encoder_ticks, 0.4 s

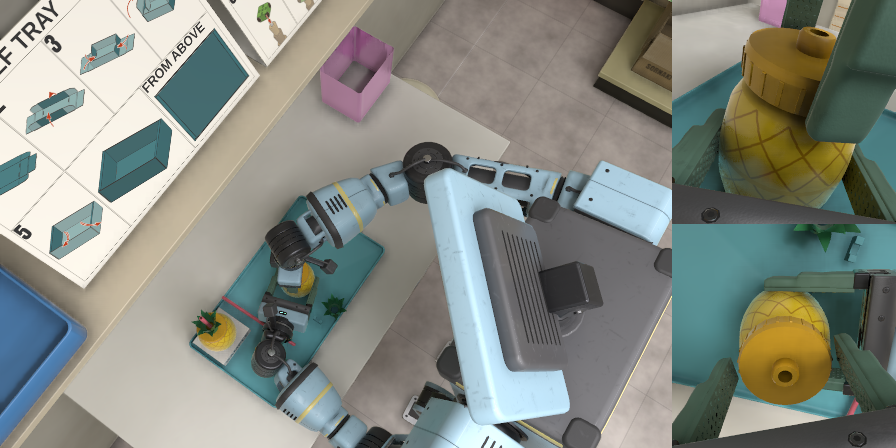R joints 95 -9 -89 56 -101 86 -144, 508 96 119, 1 0 -100, -49 87 0, 75. L joints 30 14 -11 83 -92 65 -79, 509 94 54, 30 -92 -24, -95 -31 0, 81. Torso joints 478. Base. Camera 210 336 1495, 19 -26 -94, -83 -56 -2
3128,1948,1036,2691,894,3022,415,75,2392,2204,1925,2992,1005,2792,1151,81,478,0,0,2048

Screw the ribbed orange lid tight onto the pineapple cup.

3129,1944,1034,2684,896,3024,388,68,2392,2204,1925,2992,1005,2792,1152,75,478,0,0,2048
